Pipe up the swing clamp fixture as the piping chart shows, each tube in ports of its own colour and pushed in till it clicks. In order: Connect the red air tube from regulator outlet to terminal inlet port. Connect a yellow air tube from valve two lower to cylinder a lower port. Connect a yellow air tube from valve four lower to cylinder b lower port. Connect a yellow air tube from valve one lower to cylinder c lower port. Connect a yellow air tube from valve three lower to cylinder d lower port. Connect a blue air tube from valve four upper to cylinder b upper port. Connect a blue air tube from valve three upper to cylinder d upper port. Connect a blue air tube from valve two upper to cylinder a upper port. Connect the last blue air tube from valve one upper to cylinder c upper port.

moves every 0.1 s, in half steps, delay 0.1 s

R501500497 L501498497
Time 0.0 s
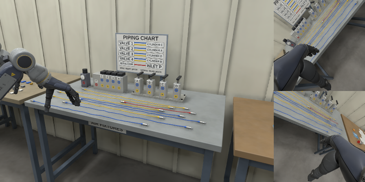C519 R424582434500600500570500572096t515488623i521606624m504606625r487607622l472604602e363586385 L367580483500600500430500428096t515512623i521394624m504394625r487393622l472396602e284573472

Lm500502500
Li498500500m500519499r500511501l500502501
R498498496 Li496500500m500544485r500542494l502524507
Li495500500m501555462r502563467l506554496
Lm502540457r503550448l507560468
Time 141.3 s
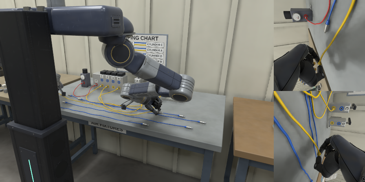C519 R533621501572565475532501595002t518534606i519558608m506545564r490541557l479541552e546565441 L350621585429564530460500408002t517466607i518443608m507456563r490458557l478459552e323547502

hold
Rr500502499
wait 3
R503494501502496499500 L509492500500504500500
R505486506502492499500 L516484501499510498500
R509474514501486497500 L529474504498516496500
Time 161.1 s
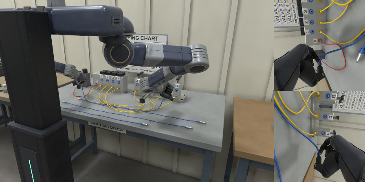C519 R550604522581556514490490599002t518534606i519558608m507545563r490543556l478542551e557533440 L399605586455566559424505436002t517466607i518442608m507456563r490458557l479459552e332545516

R440470527505466496500t500504498i500496498 L569470478502536495500e500478509
R435474527504466498500 L572472475504536494500e502482510
R438478532504466498500 L572480479504536494500t500496498e507482514
R443484538502466499500 L574486487502538495500e511482519
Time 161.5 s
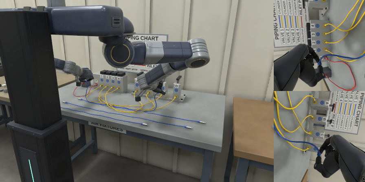C519 R537598529576554536464488593002t518534606i518558608m507545563r490543556l478542551e557529443 L416599582475567570409510459002t518466606i518443608m507455563r490458557l478458552e332540519

R450494548500464500500 L574494498502538495500
R457502558498464501500e493484532 L575502509502536495500
R463510566496466500500t500505497i501494497 L578508516502536495500t500495498i501506497
R467514571494466501500t500506497 L577512523502536495500t500494497i501507496l500500499
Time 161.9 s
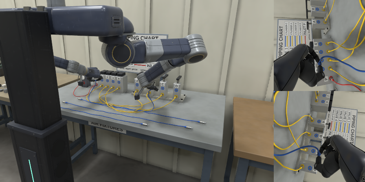C519 R526599543564554554441490580002t518534606i518558608m507545563r490543556l478542551e555526450 L434599584498566575402513486002t517466606i518443608m507455563r490458557l478458552e338539525

R472516571494464501500t501507497i502493496 L574516525501538493500t501493497i502508496m500500499r500499499
R475516568494464501500t501508496i502492495m500500499 L570518522501538493500t501492496i502509495
R477516560492464502500t501509496i502491495 L562518519504536494500t501491496
R481516553491466500500 L554518521504536494500
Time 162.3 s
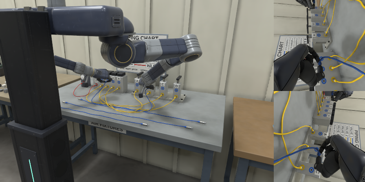C519 R520603559548558566422494562002t518534606i519557608m507545563r490543556l478542551e552528456 L450603589522565573402517514002t518466606i519443608m507455563r490457556l478458551e347543530

R485518547491466500500t501510496i501490495 L545518521502536495500
R491520542488468499500 L539518521502534495500
R498518538490474498500 L534518524502528495500
R503516539493480499500 L528516526501520497500
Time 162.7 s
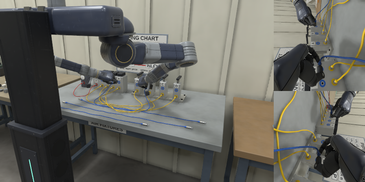C519 R517608569533563570410499543002t518534607i519557608m507545562r490543556l478542551e550536460 L460608595541563566409520537002t518466606i519443608m507455563r490457556l478458551e356548534

R507512532496488500500 L521512525499512498500t501494497i501507496
R508506527 L516506524t500496498i500504497
R507502519t501508495i501492495r500501499 L510502517502502499500
R504500509t501505497i501494497 L504498509m500500501
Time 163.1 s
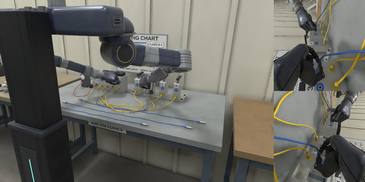C519 R519610576529565570408500538002t518534607i519557608m507545562r490543556l478542551e547542463 L464610600546562564412521543002t517466606i518443608m507455563r490457556l478458551e364550536

Ri501495497 L502498504l500500501
Rt500505498m500500501
R499498498r500500501 L499498498
hold
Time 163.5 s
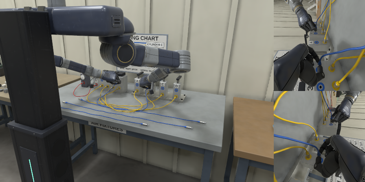C519 R519610576529565571408500538002t518534607i519557608m507545563r490543556l478542551e547543464 L465610601546562564412521543002t517466606i518442608m507455563r490457556l478458551e364550537

hold
R500496500500498500500
R499496503501498502500 L499498498498498501500
R500498504 L501498502
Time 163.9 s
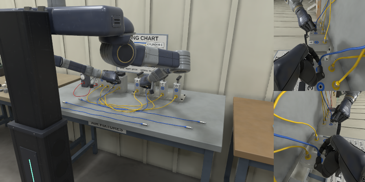C519 R519610577528565571407500537002t518534607i519557608m507545563r490543557l478542551e546543464 L465610601545562564412521542002t517466606i518442608m507455563r490457556l478458551e364550537

R503498505 L503498505
R503498505 L503498507
R502498504 L502498504
R501498502 L501498502
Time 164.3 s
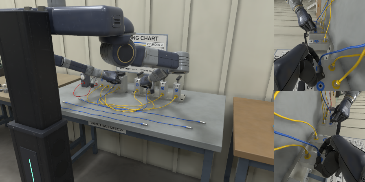C519 R520610578528565571407499537002t518534607i519557608m507545563r490543557l478542551e546544464 L465610602545563563412521542002t517466606i518442608m507455563r490457556l478458551e366550537

R500498500
Li501505498r500500501l501500500
hold
Rt501507497i501494497 Lt500494497i501507496
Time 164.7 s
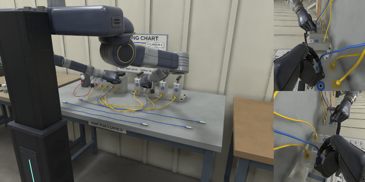C519 R520610579528565571407499537002t518534607i519557608m507545563r490543557l478542551e545544465 L465610603545563564412521542002t518466606i519442608m507455563r490457557l478458552e366550537

R500498500t501511494i502490495m500500501r500499501l501499501 L500498500t501488494i502512493m500501501r500501500
R501498502t502516491i503486491r500499500 L501498502t502483490i504517489
R503498505t502519488i503483489 L503498505t502480488i504519487m500500499
R505500506t502521487i503482488m500500499r500501499l500501499 L502500508t502479488r499500499
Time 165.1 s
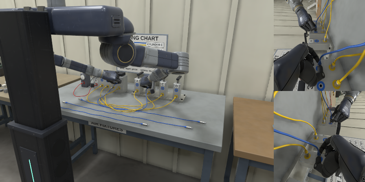C519 R520610579528565571407499537002t518534607i518557608m507545564r490542557l479541552e545545465 L465610603545563564412521542002t518466606i519443607m507456564r490458557l478458551e367550538

R509500509t502522486i504481487 L501500511r499499499
R511500510e492514506 L502500513
R510500511r500500499e493514503 L503502512t502479487
Rt501517490i502485491 L503502512t501484491i502515490
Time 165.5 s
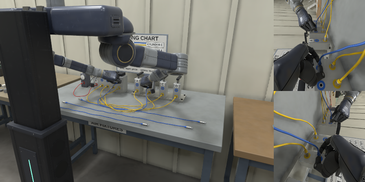C519 R520610579528565571407499537002t519534607i519557608m507545563r490543556l478542551e544546465 L465609603545563563412521542002t518466606i519443607m507455563r490457556l478458551e368550538

Rt500506497i501494497 Lt500494497i501506497
R507500506t500499500i499500500r500500501 L502500508t500501500i500499500
R504500503t500497501i499502500 L502500504t500502500i499498500
R501500497t500496501i499504500 L499500498t500504500i499497500
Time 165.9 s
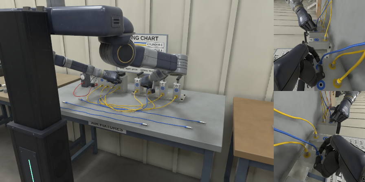C519 R521610581528565571407499537003t519533606i519558608m507545563r490543557l478542551e544546466 L466610605545563564412521542003t518467606i519442607m507455563r490457556l478458551e368550538

R497500493t500497500i500503500 L498498490
R494496487t500497500i500504500m500500501l500500501 L495496485t500503500i500497500
R489498472502504499500t499499500i499504500m500499505r500500503l500499501 L487498473500498500500t500501500i499496500m500501504r500501502l500501502
R487502460502506499500t499500500i499503500m500500506r500498506l501498505 L479502466500494500500m500502507r500502506l500501503
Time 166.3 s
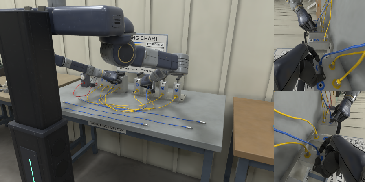C519 R520610578529564571408500539010t519529607i518563608m507544565r490543558l478542552e546545464 L465610602544563564411521541009t518471606i519438607m507456564r490457557l478459552e365550537

R493502470500504500500m500500506r500499504l500499503 L486502476m500502507r500501504
Rm500500506r500500503l501499505 L496500491m500500506r501503504l501501505
R499500498r500500502l500499504 Lm500499505r500502504
Ll501501504
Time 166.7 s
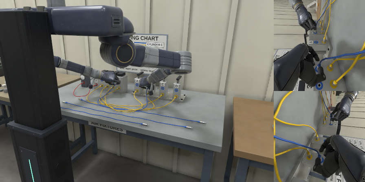C519 R519610574531564570408499540010t518530607i518564608m507544573r490542563l479540557e547543462 L463610599543563565411521539009t518471606i518436607m507457572r490461563l479460557e362550536

Rm499500501r500500502 Lr500500502l500500502
Rr500500502l501500501 Lr500499502l500500501
Rm500500501r500499501 L498498496
R498496496r500499501 L498498496
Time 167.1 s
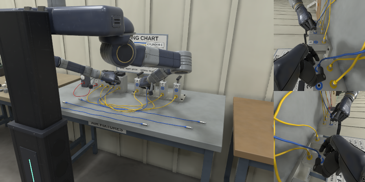C519 R519610574531564570408500540010t518530607i518564608m506544574r490541565l479539559e548543462 L463610599543563565411521540009t518471606i518436607m507456574r490460566l479460559e362550536

hold
hold
hold
R494500492t500505500i501495500 L501498488t499495501i500504501
R488500488 L502498481
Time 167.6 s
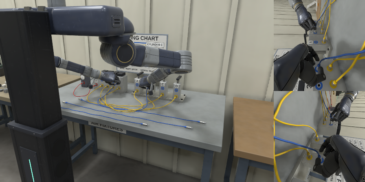C519 R519610574531564570408500540009t518530607i518564608m506544574r490541566l479539559e548543462 L463610599543563565411521539009t518470606i518436607m507456574r490460566l479460559e361550535

R489498490i501495500 L501498484t500496500i501505500
R496498495t500502500i500495500 Lt500498500i501506500
Ri500495500 L499500498
R500498500t500502500i500495500 L500500500t500498500i500505500
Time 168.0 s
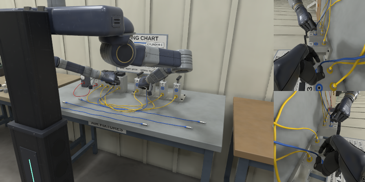C519 R517610573531564570409500540001t518535607i519557608m506544574r490541566l479539559e548542462 L463610597543563565411521539001t517465607i519443608m507456574r490460566l479460559e360550535

R502498504t500502500i501495500 L502498504t500498500i500505500
R503498507t500503500i501495499 L503496507t500498500i500505499
R506496508t500503500i501495499 L502494510t500497500i501505499
R507494510t499504500i500495499 L503494512t500497500i501505499
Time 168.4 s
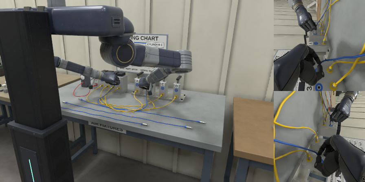C519 R518610574530564570408500540000t518537606i519552608m507544574r490541566l479539559e547542462 L463610598544563564411521540000t518463606i519448608m507456574r490460566l479460559e362550536

R508494512t499499500i500498499 L502496514t500496500i501504499
R510496513t500508496i501492495m500500499r500500499l500500499 L503496516t500496498i501504498
R514496515t501516490i503485489m500500497r500500497l500500497 L502498519t501488493i502511492m500500497r500500498l500500498
R514498515t502521486i503481484 L501500521501498502500t502481487i503517486r500500497
